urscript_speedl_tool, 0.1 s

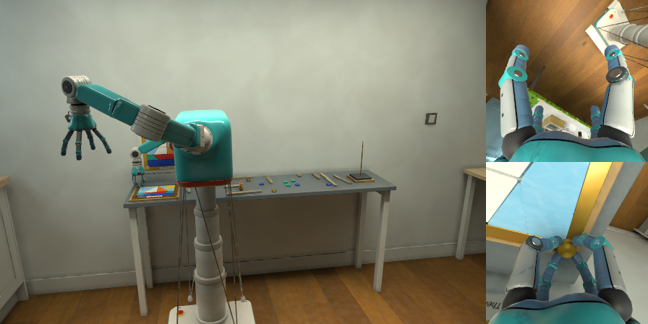R -686 705 2105, 0 100 1, -93 0 38, 25, tips 0 -19 123, 19 0 123, 0 19 123, -19 0 123. L -531 253 1118, 0 100 0, -12 0 99, 126, tips 0 73 123, 73 0 123, 0 -73 123, -73 0 123. Base. Camera 738, -1 26 97, 100 2 0

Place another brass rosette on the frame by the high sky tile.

speedl(in_tool([0.000, 0.000, 0.000, 0.00, 0.00, 0.00]), a=5) # right
rq_move(200) # right
set_thumb([0.000, -0.015, 0.007]) # right
set_index([0.022, 0.000, 0.002]) # right
set_middle([0.000, 0.022, 0.002]) # right
set_ring([-0.020, 0.000, 0.003]) # right
speedl(in_tool([0.000, 0.000, 0.000, 0.00, 0.00, 0.00]), a=5) # left
rq_move(0) # left
set_thumb([0.000, 0.000, 0.000]) # left
set_index([0.000, 0.000, 0.000]) # left
set_middle([0.000, 0.000, 0.000]) # left
set_ring([0.000, 0.000, 0.000]) # left
set_base([0.000, 0.000, 0.00])
